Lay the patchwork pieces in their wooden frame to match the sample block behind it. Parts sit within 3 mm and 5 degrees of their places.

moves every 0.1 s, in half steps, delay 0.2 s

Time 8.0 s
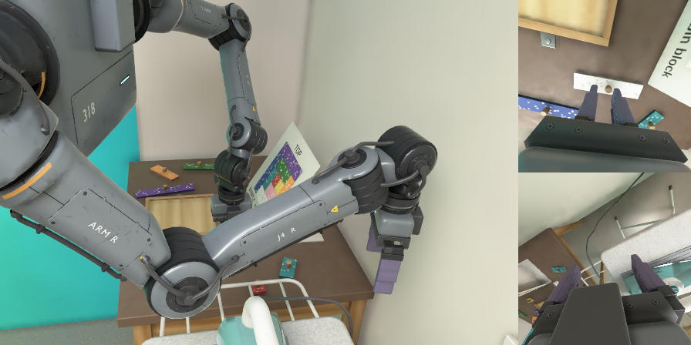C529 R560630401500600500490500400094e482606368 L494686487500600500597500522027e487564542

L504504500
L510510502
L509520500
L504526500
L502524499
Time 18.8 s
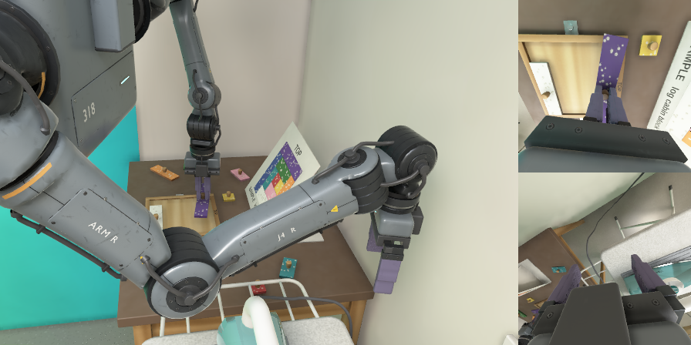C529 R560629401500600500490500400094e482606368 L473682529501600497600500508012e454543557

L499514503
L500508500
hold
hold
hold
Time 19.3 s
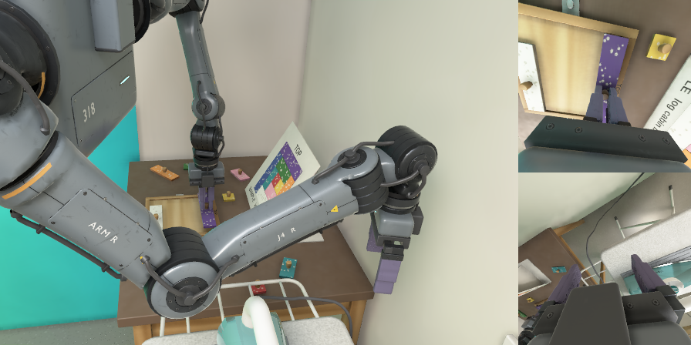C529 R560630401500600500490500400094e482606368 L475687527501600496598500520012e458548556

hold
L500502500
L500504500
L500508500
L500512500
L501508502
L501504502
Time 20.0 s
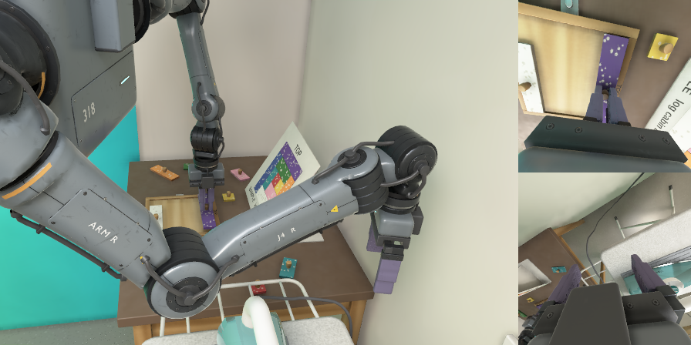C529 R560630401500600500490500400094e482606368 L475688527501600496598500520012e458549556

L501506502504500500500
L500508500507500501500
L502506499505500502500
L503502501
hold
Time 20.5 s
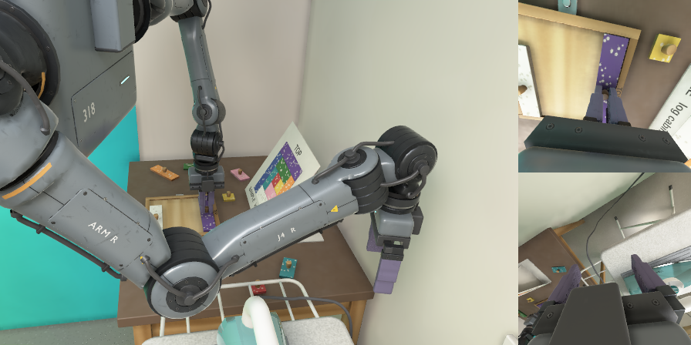C529 R560630401500600500490500400094e482606368 L475691528500600499598500520012e459551556

hold
hold
L502500499500500500515
hold
L500500500
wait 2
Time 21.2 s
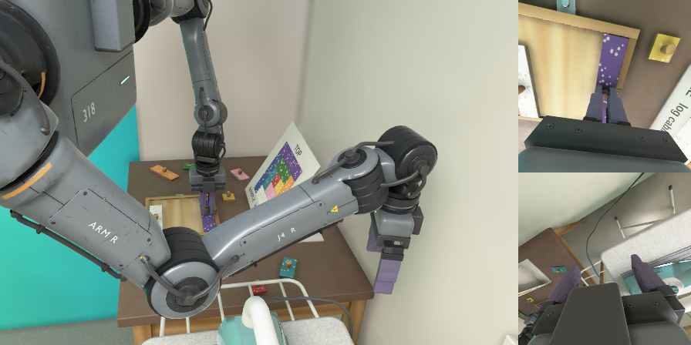C529 R560630401500600500490500400094e482606368 L475691528500600500598500520015e460552555

hold
L500490500
L500470500
L499460483
L493460450500502500500
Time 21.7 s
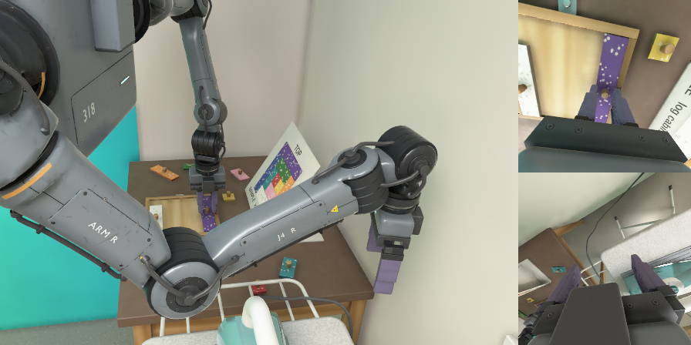C529 R560630401500600500490500400094e482606368 L475689528500600500598500520027e460551556

L491472421500504500500
L492486407
L490496402500504500500
L489500400
L489500400500504500500e547554477
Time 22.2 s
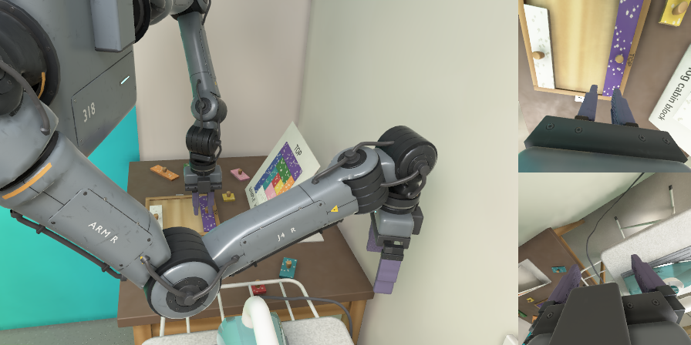C529 R560630401500600500490500400094e482606368 L474681510500600500598500518027e459550556

L491500399
L491500401500504500500
L489500400499504503500
L490500404
L491502410500502500500
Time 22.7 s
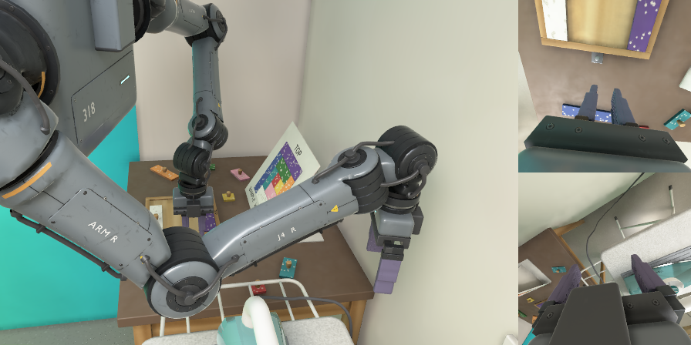C529 R560630401500600500490500400094e482606368 L471681482500600500599500514027e471565549

L490506422500504500500e546562440
L494512437e539552444
L499516457
L496520476500502500500
L498516490
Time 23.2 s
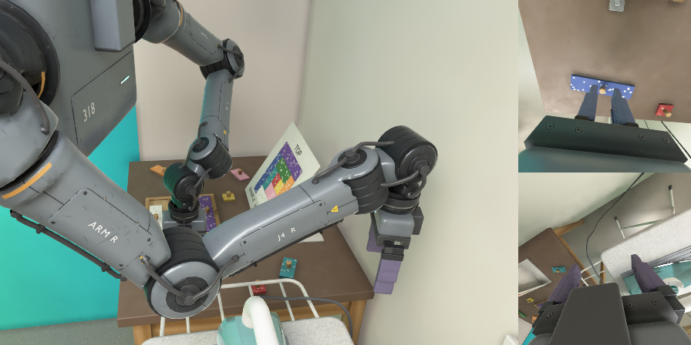C529 R560630401500600500490500400094e482606368 L469683461500600500599500512027e484583534

hold
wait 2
L500500500
L500502500
L500516500
L500530500
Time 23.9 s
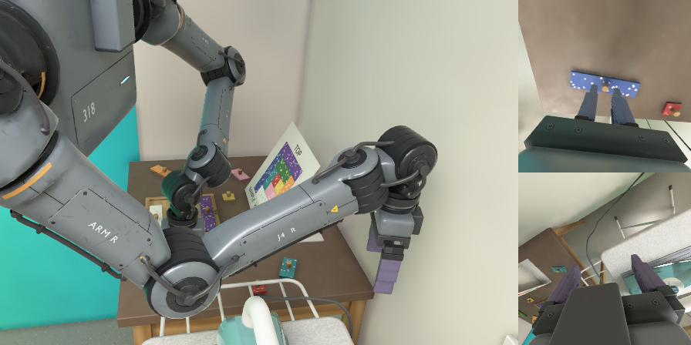C529 R560630401500600500490500400094e482606368 L469686459500600500599500511027e485587530

L500530500
L500522500
L500512500
hold
hold
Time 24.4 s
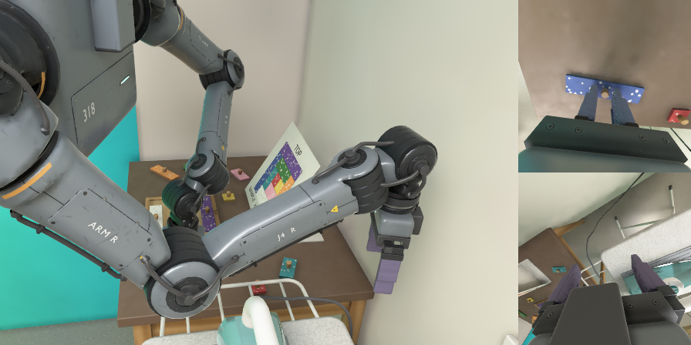C529 R560630401500600500490500400094e482606368 L469692459500600500599500511027e484588529

L500500500500500500473
hold
hold
hold
hold
hold
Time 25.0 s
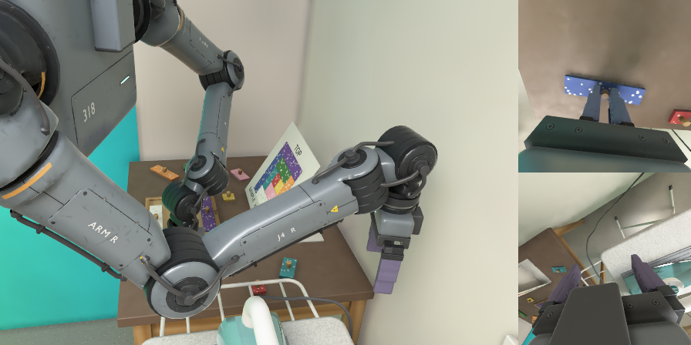C529 R560630401500600500490500400094e482606368 L469692459500600500599500511013e484589529

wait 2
L500478500
L498454505
L495440528500498500500
L488440553
L481462581502498499500e457426571
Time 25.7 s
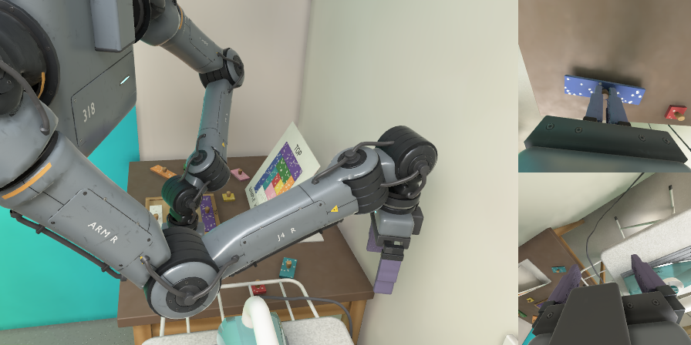C529 R560629401500600500490500400094e482606368 L469687459500600499599500511012e484587531

L475486598501496497500e435412577
L475496607
L476500609499498498500
L478500608499496498500
L476500609501496497500
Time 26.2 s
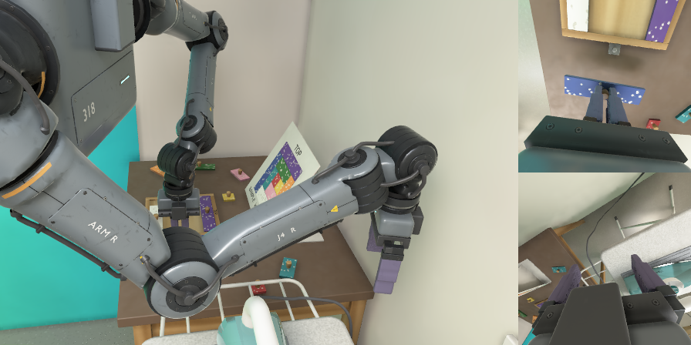C529 R560629401500600500490500400094e482606368 L463679481501600500599499514012e470566549

L476500609501498497500
L475500607499498498500
L476500609499496498500
L475502607501496497500
L476504604
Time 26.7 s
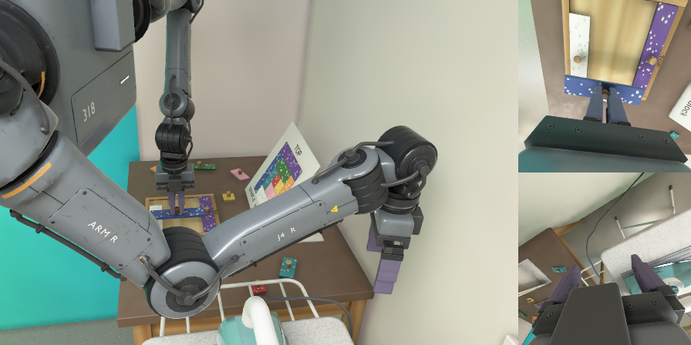C529 R560630401500600500490500400094e482606368 L457679511502600500599498517012e454546557

L477508597501498497500
L484520573
L490532548500498500500
L494532522500498500500
L497522508
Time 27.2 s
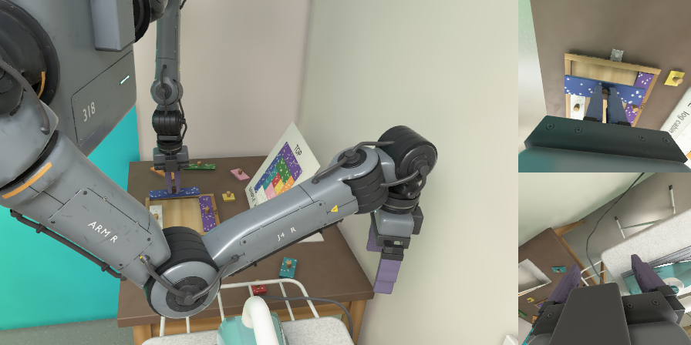C529 R560630401500600500490500400094e482606368 L450681538504600501598496519012e450538558

L500514500
L502508499
L500504500
L500502500
hold
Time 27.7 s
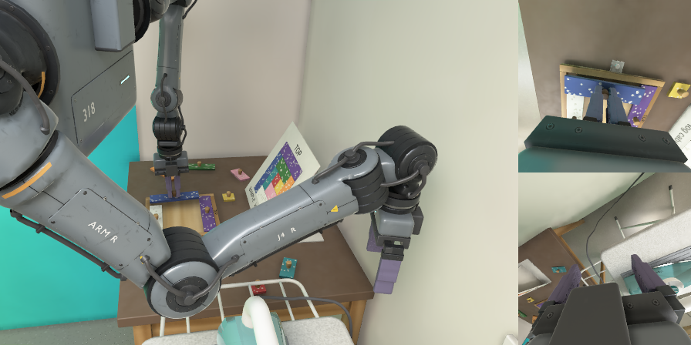C529 R560630401500600500490500400094e482606368 L450687541504600501598496520012e452543557

hold
L500504500
L500506500
L500508500
L500510500
L497508499
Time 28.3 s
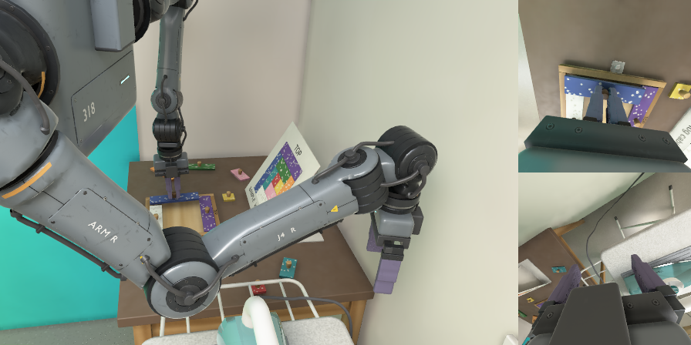C529 R560630401500600500490500400094e482606368 L450688541504600501598496520012e452544557

L497506499
L498506501500500504500
L500508500500500509500
L500506500499500507500
hold
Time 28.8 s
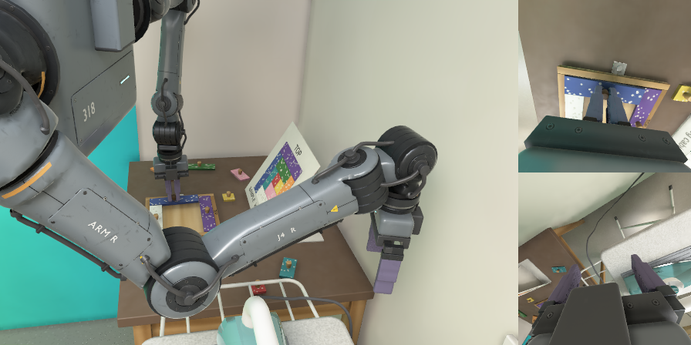C529 R560630401500600500490500400094e482606368 L449690541503600501598497520012e453546557

L499500503
hold
hold
hold
L500500500500500500515
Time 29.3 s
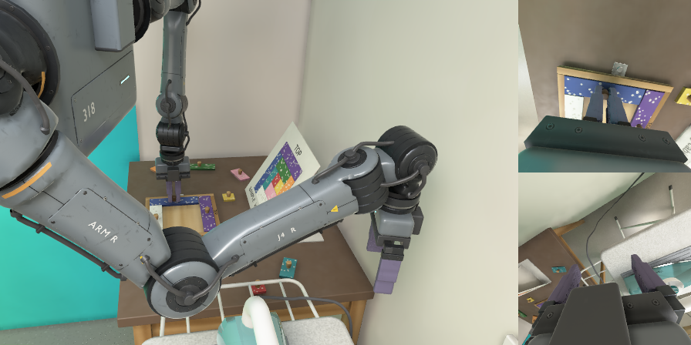C529 R560630401500600500490500400094e482606368 L450691541500600500598500520012e454547557

hold
hold
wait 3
L500496500
L500480500500498500500
L499464507500494500500
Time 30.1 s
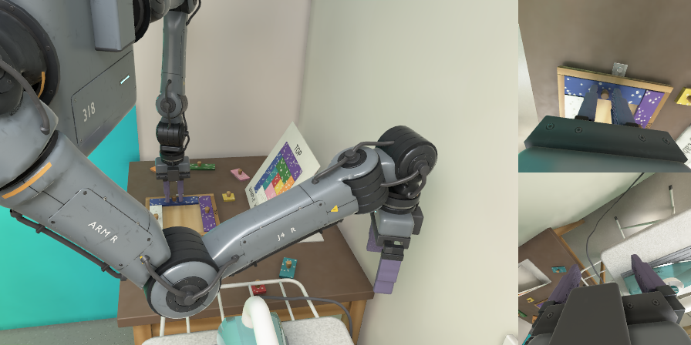C529 R560630401500600500490500400094e482606368 L449691541500600500598500520027e454547557

L489460535500482500500
L477466562500472500500e471458504
L471478583500466500500
L470492590500462500500
L467498593498462501500
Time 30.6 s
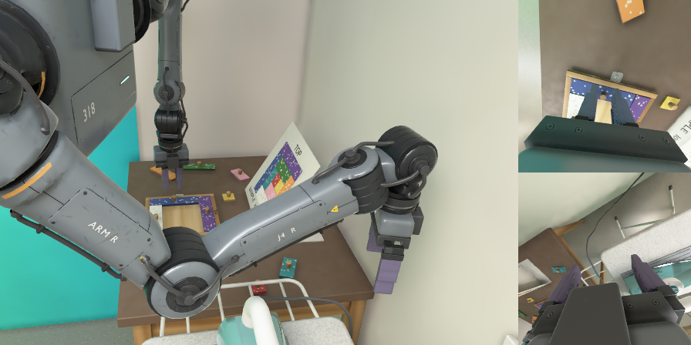C529 R560630401500600500490500400094e482606368 L447683548500600500595500532027e449538558

L469500592498464501500
L471502589500464500500
L474506579500468500500
L477510567501474502500
L483514551501478502500
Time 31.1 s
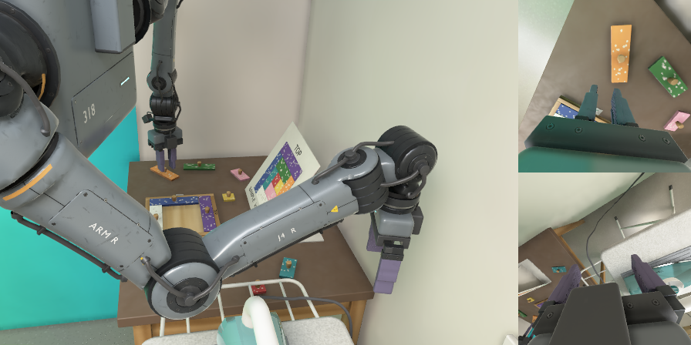C529 R560629401500600500490500400094e482606368 L438682573500600499577500563027e448538558

L490518531502484499500
L494518516502490499500
L496512506
L500504500500498500500
hold
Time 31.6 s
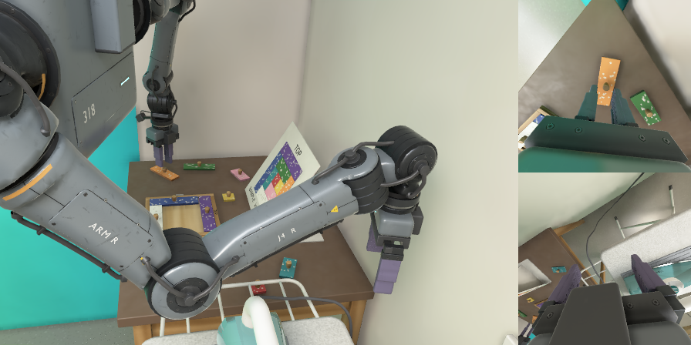C529 R560630401500600500490500400094e482606368 L434686585500600500564500577027e452547557

hold
L501500502
R500502500 L501502502
L501514502
L501528502
L500530500
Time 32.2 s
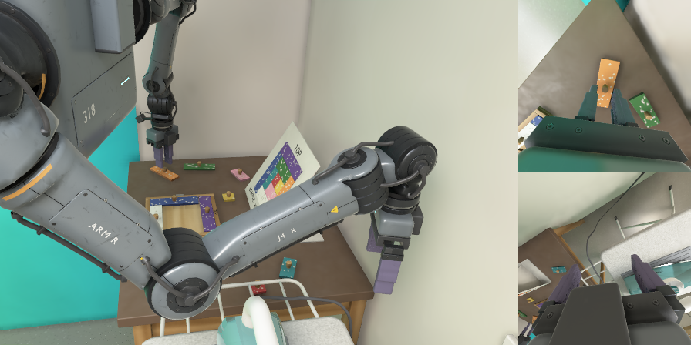C529 R560630401500600500490500400094e482606368 L434687586500600500564500577027e452548557

L497522499
L498510501
hold
hold
L500500500500500500473
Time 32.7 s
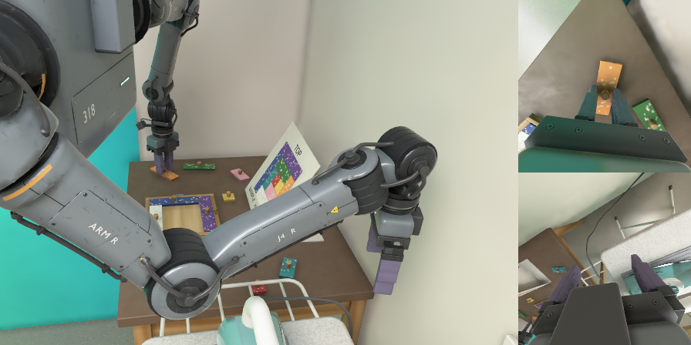C529 R560630401500600500490500400094e482606368 L434692586500600500564500577027e454555556

L500502500e494498501
hold
hold
hold
hold
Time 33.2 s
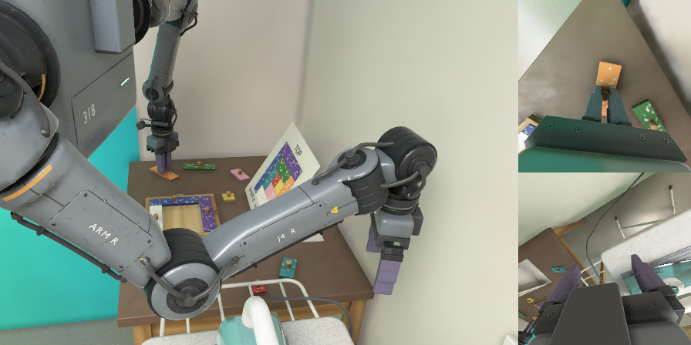C529 R560630401500600500490500400094e482607368 L434692586500600500564501577013e453555556

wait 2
L500478500
L503454497500498500500
L509440476500490500500
L518444446498480501500
L527464418499472503500
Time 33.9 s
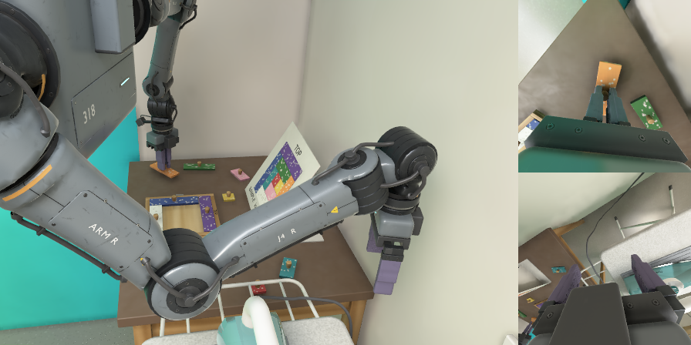C529 R560630401500600500490500400094e482606368 L434687585500600500563500577012e452549557

L533486402499468503500
L535498395499468503500
L533500396499470503500
L536500397499468503500
L535500395501468502500
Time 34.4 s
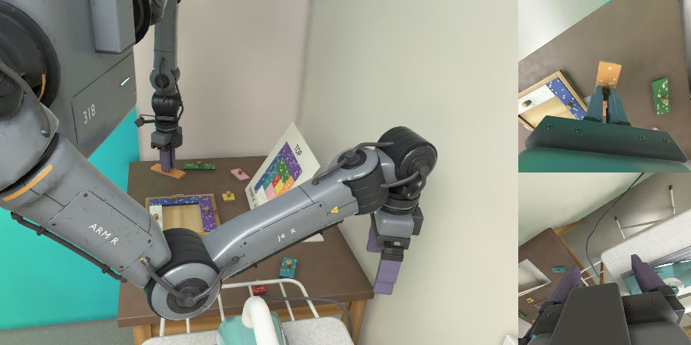C529 R560630401500600500490500400094e482607368 L442679563498600500541501591012e448534558

L535500395501468502500
L535500395499468503500
L536500397499468503500
L534500398501470502500
L532504399501470502500
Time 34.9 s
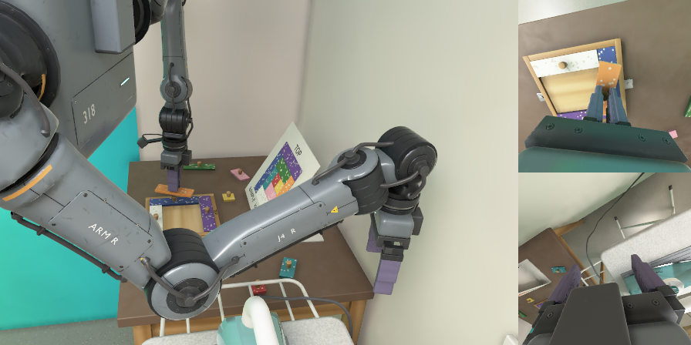C529 R560630401500600500490500400094e482607368 L452679535496600499512501599012e450537558

L530508408502470504500
L524522430501476502500
L517534453501482502500
L505532476501488502500
L503524492500496500500
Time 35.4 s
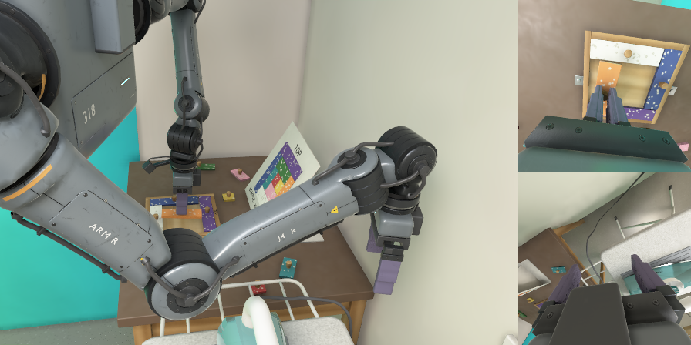C529 R560630401500600500490500400094e482606368 L460681510495600499485500599012e457550556

L499514503
L499508503
hold
hold
hold
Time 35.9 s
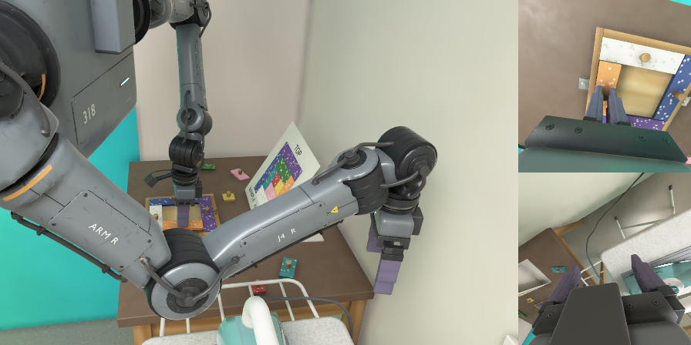C529 R560630401500600500490500400094e482606368 L461687507494600499480500598012e460556555

L502502499
L502506499
L502510499
L500510500
L501508502
L503506501
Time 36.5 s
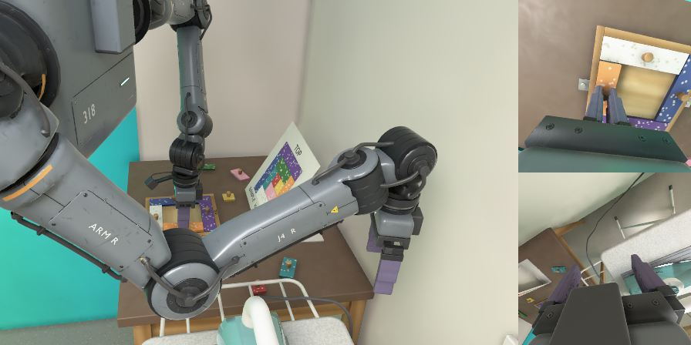C529 R560630401500600500490500400094e482607368 L461689507494600499480500598012e460557554

L502506499501500493500
L499506498503500488500
L499504498
L501502497
hold
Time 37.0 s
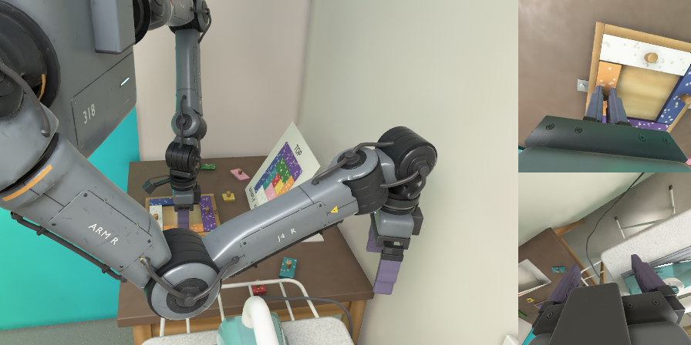C529 R560630401500600500490500400094e482607368 L461691507499600500480499598012e460559554

hold
L499502498499500498515
hold
L499500498
hold
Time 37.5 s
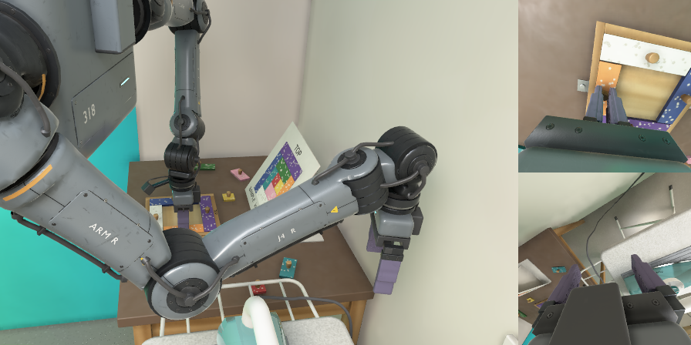C529 R560630401500600500490500400094e482606368 L461691506500600500480500598012e460559554

L501496502
L501478502
L500458511
L500456546500502500500
L500466581
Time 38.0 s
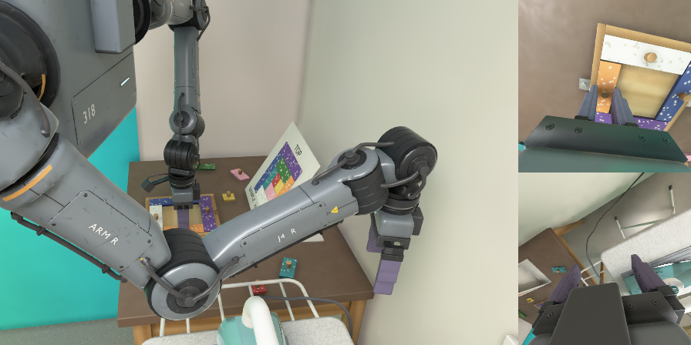C529 R560630401500600500490500400094e482607368 L461688506500600500480500598027e459558554

L501482602500504500500
L500494609
L501500611500504500500
L501500611500504500500
L501500611
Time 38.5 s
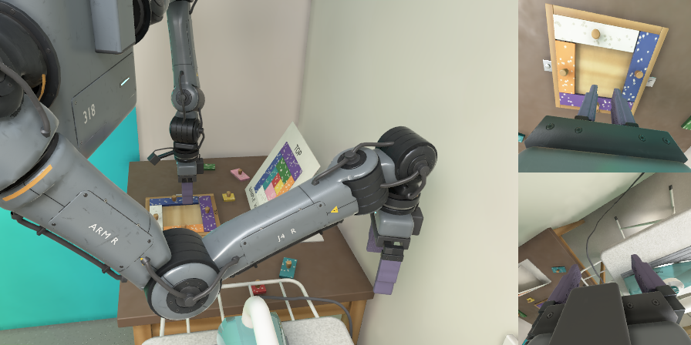C529 R560630401500600500490500400094e482607368 L461682531500600500482500598027e453542557

L501500611500504500500
L501500611
L501500611500504500500
L500502609
L500502609500504500500
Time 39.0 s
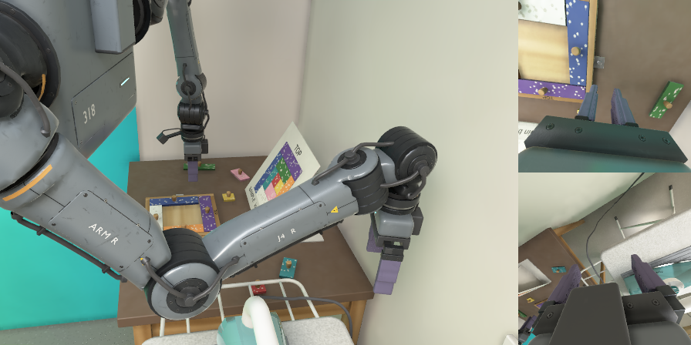C529 R560630401500600500490500400094e482607368 L461682561500600500486500599027e451537557

L501502607
L500502600501502502500
L500508585501502502500
L501514567502502499500
L501520541502502499500
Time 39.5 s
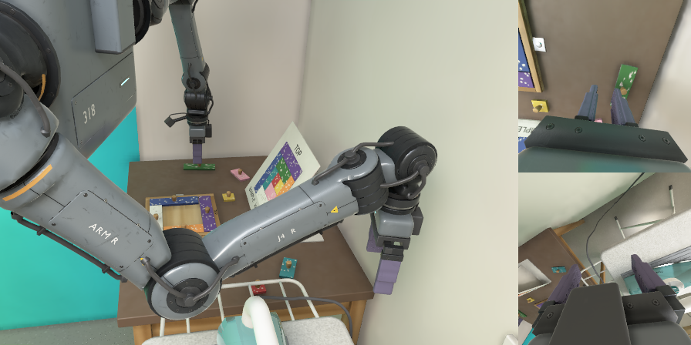C529 R560630401500600500490500400094e482607368 L461682590499600499489501599027e453542557

L499520522
L501512508
L499504503
hold
hold
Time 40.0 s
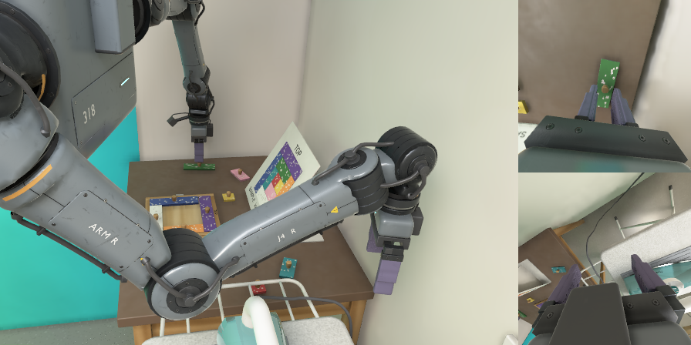C529 R560630401500600500490500400094e482607368 L462686599500600500490500600027e455551556

Re495502509 L500514500
L501528502
L502530499
L502522499
L501512502
hold
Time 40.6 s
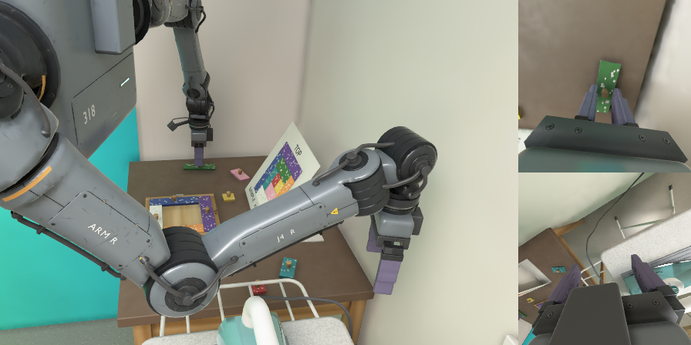C529 R560630401500600500490500400094e481607369 L462691599499600500490500600027e456557555

hold
L500498500500500500473
L500500500
hold
hold
hold
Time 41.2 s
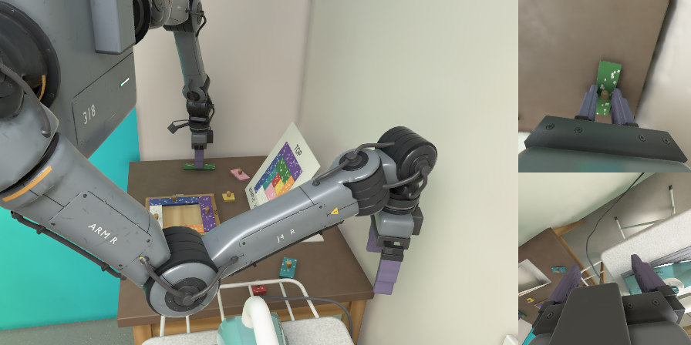C529 R560630401500600500490500400094e481607369 L462692599499600500490500600027e456558555

hold
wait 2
L500478500
L500454496500504500500
L501442473500522500500
L504448439497542499500
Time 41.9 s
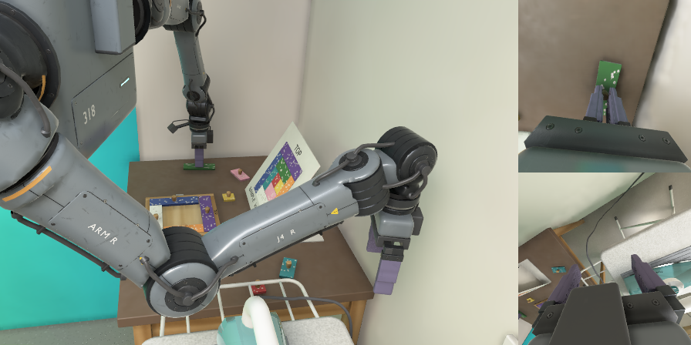C529 R560630400500600500490500400094e481607369 L462691598500600500490500600012e456556555

L507468412498552501500
L507488396500558500500
L507498388500560500500
L506500388500560500500
L506500390497560499500
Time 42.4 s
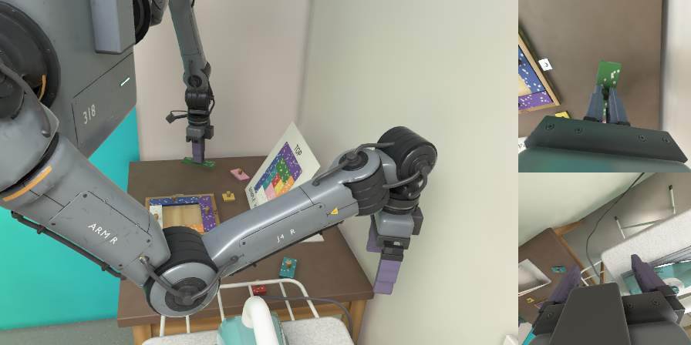C529 R560630401500600500490500400094e481607369 L463680581500600500528500596012e452538557

L506500390498560501500
L506500390500562500500
L508500389500560500500
L505504393500558500500
L507508401499554498500
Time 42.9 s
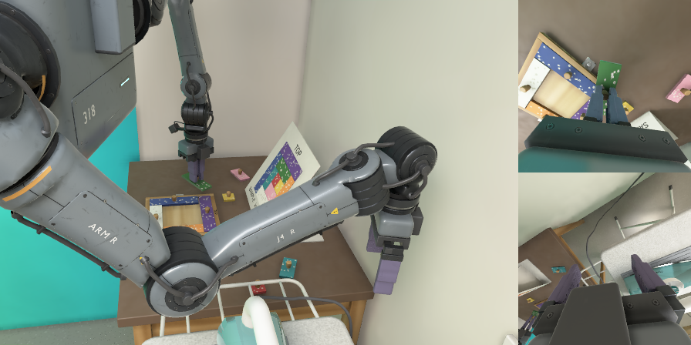C529 R560630401500600500490500400094e481607369 L465680550500600500577500564012e452536557

L504522424500546500500
L503534448500534500500
L503532472498518501500
L501524493
L501514502
